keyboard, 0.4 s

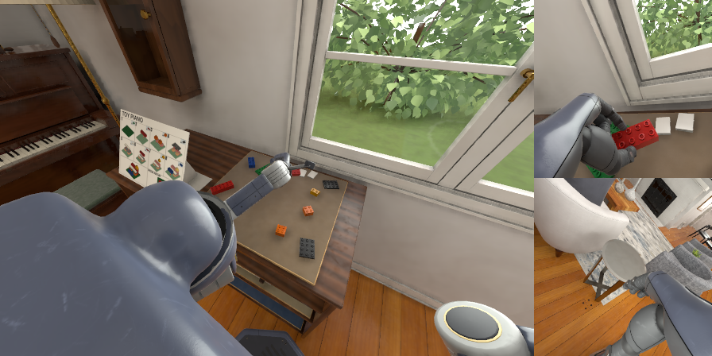R 526 355 -174, 2 100 1, 2 1 -100, 96, tips 15 -12 123, 21 106 124, 4 106 125, -13 107 122, -28 104 102. L 92 499 579, 30 88 36, 9 35 -93, 14, tips 15 -26 124, 15 -66 125, 6 -45 63, -10 -42 56, -22 -42 51. Base. Head 48 43. Camera 1369, 0 68 73, 100 0 0

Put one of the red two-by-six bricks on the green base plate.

L> a32 f18 w34 k13 q24 l8 x14
